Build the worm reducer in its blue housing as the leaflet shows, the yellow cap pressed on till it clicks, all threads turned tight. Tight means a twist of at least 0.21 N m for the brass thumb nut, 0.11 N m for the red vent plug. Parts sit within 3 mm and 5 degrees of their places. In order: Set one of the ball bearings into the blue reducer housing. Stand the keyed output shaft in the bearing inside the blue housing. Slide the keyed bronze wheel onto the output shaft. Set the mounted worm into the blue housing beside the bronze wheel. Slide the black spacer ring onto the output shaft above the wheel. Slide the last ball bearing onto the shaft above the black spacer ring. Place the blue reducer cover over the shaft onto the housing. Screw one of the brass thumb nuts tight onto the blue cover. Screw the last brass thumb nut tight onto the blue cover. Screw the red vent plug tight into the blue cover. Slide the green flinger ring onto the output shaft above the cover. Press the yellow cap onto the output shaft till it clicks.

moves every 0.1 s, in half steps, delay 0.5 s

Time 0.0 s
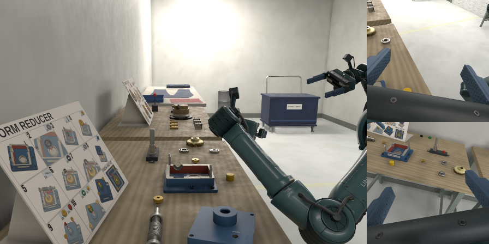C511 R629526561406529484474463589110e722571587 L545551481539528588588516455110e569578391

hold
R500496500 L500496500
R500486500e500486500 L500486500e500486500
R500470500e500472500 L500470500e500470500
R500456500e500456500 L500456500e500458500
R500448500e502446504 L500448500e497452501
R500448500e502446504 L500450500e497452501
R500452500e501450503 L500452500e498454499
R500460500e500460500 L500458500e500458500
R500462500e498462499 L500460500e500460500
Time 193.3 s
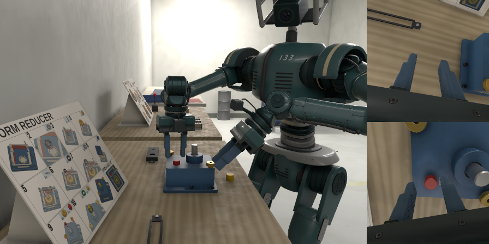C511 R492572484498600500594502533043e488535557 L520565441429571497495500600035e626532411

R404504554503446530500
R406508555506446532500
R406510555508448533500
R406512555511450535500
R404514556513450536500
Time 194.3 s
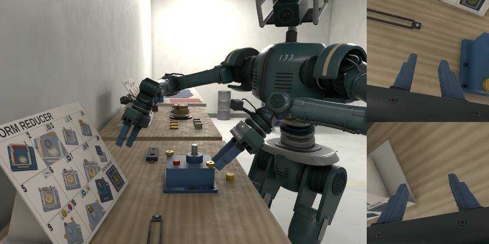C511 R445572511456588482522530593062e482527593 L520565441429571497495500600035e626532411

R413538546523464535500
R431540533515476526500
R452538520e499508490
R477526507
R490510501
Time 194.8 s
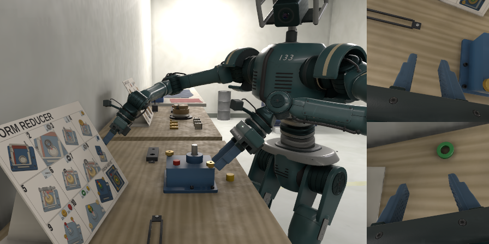C511 R420578524438574474475512596062e485527605 L520565441429571497495500600035e626532411

hold
hold
R485510491
R471522482501500498485
R465530481
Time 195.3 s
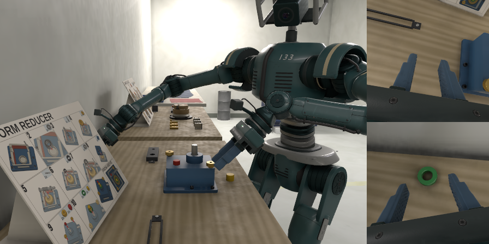C511 R407587530431567471461500592062e486529606 L520565441429571497495500600035e626532411

R469528486
R479520492
R490510496
hold
hold
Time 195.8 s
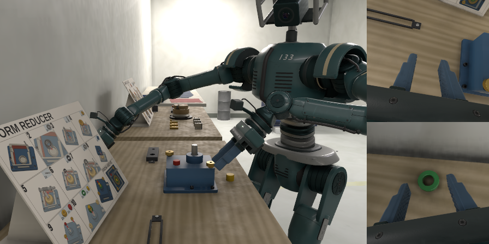C511 R403590528432567471461500592053e485530601 L520565441429571497495500600035e626532411

R500500500500500500460
R500500500500502500460
R500500500500500500460
R501500498500500500490
R501498498500500500490
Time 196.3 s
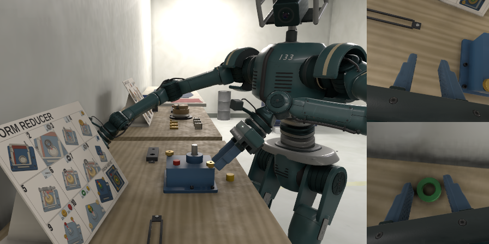C511 R399593526432567471461500592047e484532595 L520565441429571497495500600035e626532411

R508488495500496500490
R520476494500492500500
R546466486500482500500
R572464478500472500500
R591464474498466499500
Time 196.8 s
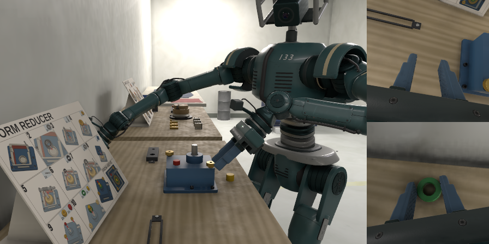C511 R399593526431567472462500592037e484533595 L520565441429571497495500600035e626532411

R600464470498462499500e512470557
R604464468498460499500e512470550
R606466469501460498500e511474540
R608468470501462498500e511476535
R608468470500462500500
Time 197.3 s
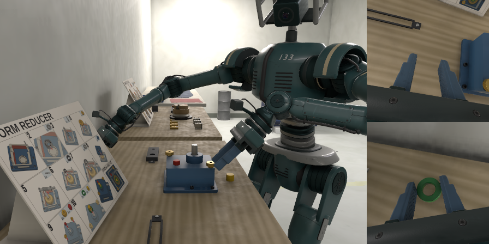C511 R411586523436567462448499585037e485529603 L520565441429571497495500600035e626532411

R606468469498462499500
R607468471499460497500
R608468470501460498500
R608468470500462500500
R609468471500462500500
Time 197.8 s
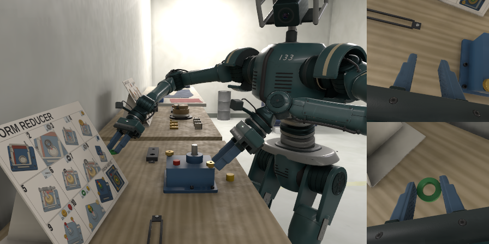C511 R438577515453567442422500563037e488523615 L520565441429571497495500600035e626532411

R607468474498462499500e498484499
R607470474499460497500
R608470473501462498500
R607472471500466500500
R602474476500470500500
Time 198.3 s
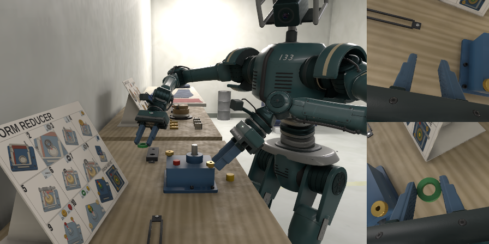C511 R466568508475567430406499533037e490519619 L520565441429571497495500600035e626532411

R580480481500482500500
R555488487
R529496492
R509498496498500499500
R500500500
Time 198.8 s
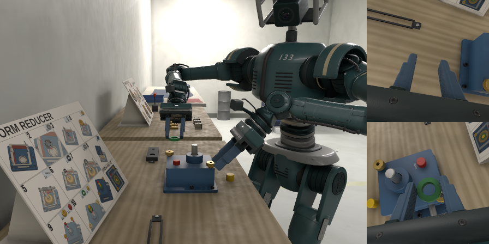C511 R494561501499567426400500501037e489516617 L520565441429571497495500600035e626532411

hold
R501500498
R507500485e492498479
R511500471e485498463
R514502462
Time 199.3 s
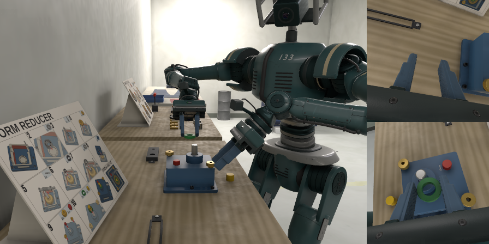C511 R504559499503567426400500496037e487517613 L520565441429571497495500600035e626532411

R515504460
R514510469
R507516481
R502520492
R501524498
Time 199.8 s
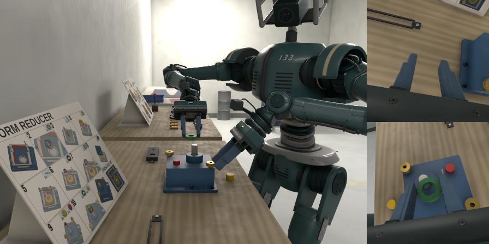C511 R506559495503567426400500496037e485517610 L520565441429571497495500600035e626532411

R502534501
R500540500
R500536500
R500524500
R502512501
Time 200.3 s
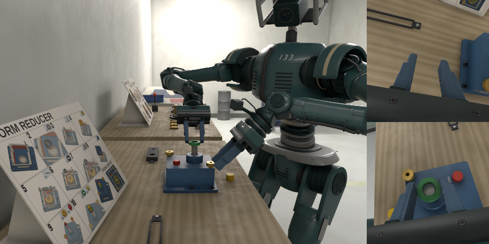C511 R508562489503567426400500496037e483520601 L520565441429571497495500600035e626532411

hold
hold
R500500500500500500500
hold
hold
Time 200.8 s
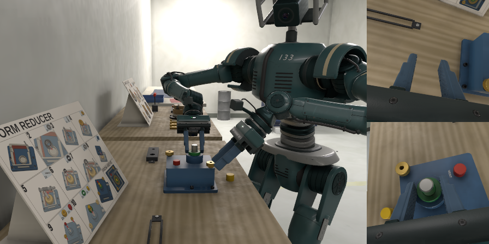C511 R508570489503566425400500496037e484525601 L520565441429571497495500600035e626532411

hold
R500500500500500500514
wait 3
L502500501500500500515
R500490512 L509504520500510500500
R499480525 L519512545499522497500
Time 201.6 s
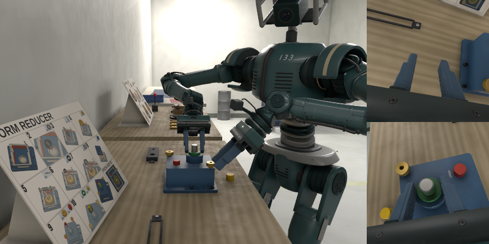C511 R508570489503566425400499496043e484526602 L520565441429571497495500600035e626532411

R498470534 L533520572500534496500
R499466537 L541524591499544494500
R482460541503512499500 L545530598499550494500
R463456545506528499500 L545532598499550494500
R437458541506538499500 L545534598499550494500
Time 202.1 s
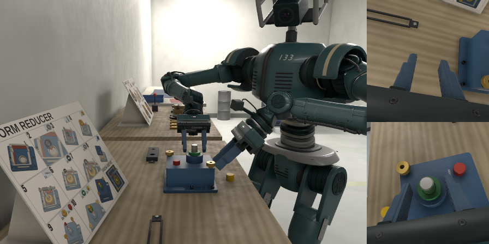C511 R508569491503566425400499496051e484525602 L521566444429571500500500600035e627532411

R415464532506544499500 L545536598497550493500e477514503
R401472524506546499500 L542540596497550493500
R399476520504544498500e501480503 L538544591497550493500
R416482519503534499500 L528546573498538496500
R437486518503522499500 L515544549499520497500
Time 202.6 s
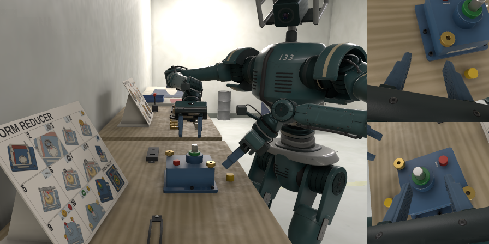C511 R503559501494568427400500508051e487519613 L532573468438574526540501592050e629534412

R465492511 L506530525501508498500
R485496505500504500500 L501512510500502500500
hold
L500500500
hold
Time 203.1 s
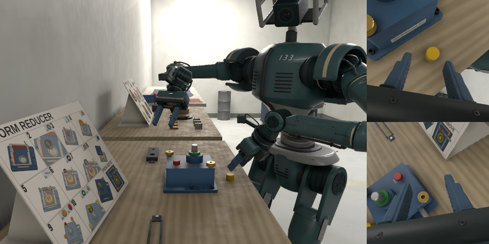C511 R480552507470571436409500542051e488514617 L541584490456578545572501569050e621540414

L491512506
L482526515501500498487
L478534521
L478534521
L486526515
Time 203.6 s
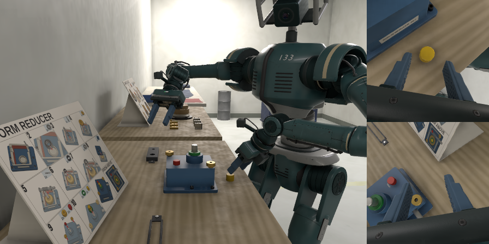C511 R476551508468571437411501545051e489514618 L541587492457578546573500568050e619543415

L493514507
hold
hold
L500500500500500500463
hold
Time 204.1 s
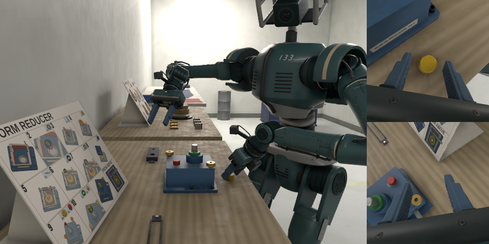C511 R477551508469571437411501545051e489514618 L537594496458578546573499568050e614548418

hold
hold
L500498500
L497482498500498500500
L490460496500496500500
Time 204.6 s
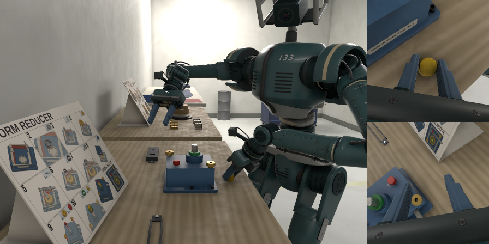C511 R477551508469571437411501545051e489514618 L536595497458578546573499568026e613549419

L479434492500492500500
L467416489500488500500e462470489
L456408485500486500500
L449408483500488500500
L444414480500488500500
L443422479500488500500
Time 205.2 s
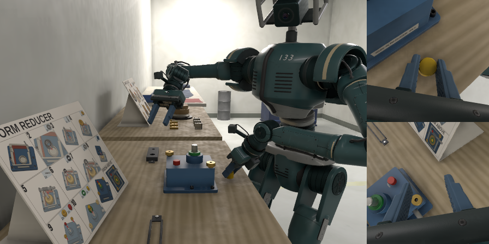C511 R477551508469571437411501545051e489514618 L535591496457578546572500569025e612548418

L448444482500490500500
L459468487
L475488492
L490496496499498502500
hold
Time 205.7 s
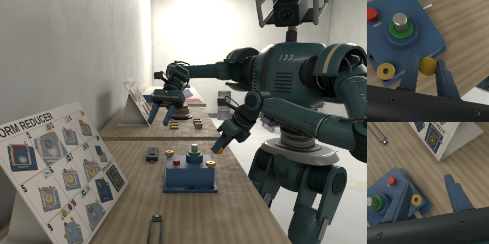C511 R477551508468571437411500545051e489514618 L524568492452578541564499577025e601540416

hold
hold
hold
L486500503
L471500508
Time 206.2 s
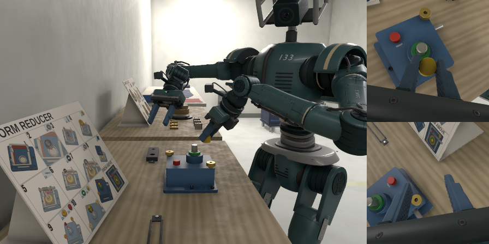C511 R477551508469571437411501545051e489514618 L515560489450578538560500580025e594537417

L461500514
L461504514
L470510510
L482516506
L493518503
L499520502
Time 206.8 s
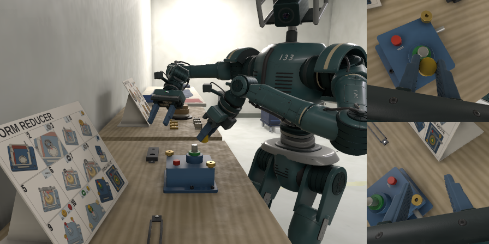C511 R477551508468571437411500545051e489514618 L512560490450578538560500580025e591537418

L500522500
L501526498
L500522500
L500518500
L500516500
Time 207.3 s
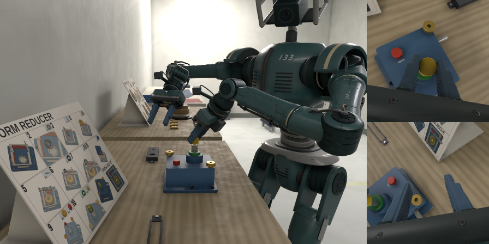C511 R477551508469571437411501545051e489514618 L506563492450578538560500580025e586538421

L500520500
hold
hold
L498512499
L498506499
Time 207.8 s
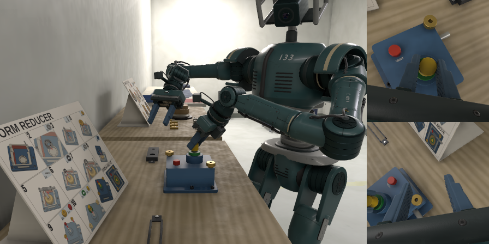C511 R477551508468571437411500545051e489514618 L506568492449577538560500580025e588541422

R498500499 L498500499
L500494500
L500494500500500500500
hold
hold
L500500500
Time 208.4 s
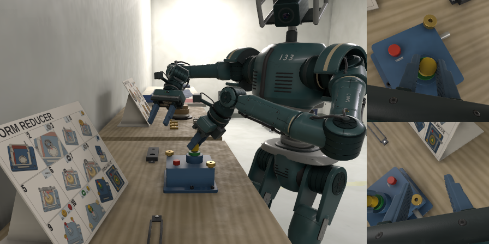C511 R477551508469571437411501545051e489514618 L506568492450578538560500580025e588541422

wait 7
L500500500500500500514
hold
hold
hold
L503498499
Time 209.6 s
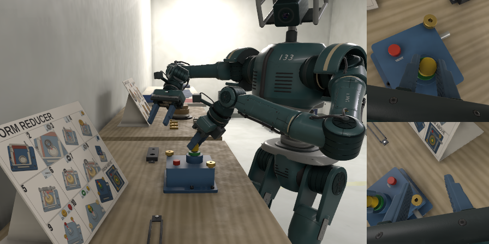C511 R477551508469571437411501545051e489514618 L506568492450578538560500580025e588541422

L510486492
L518472485
L523464481
L523458481501500498540
L522450483501500498540
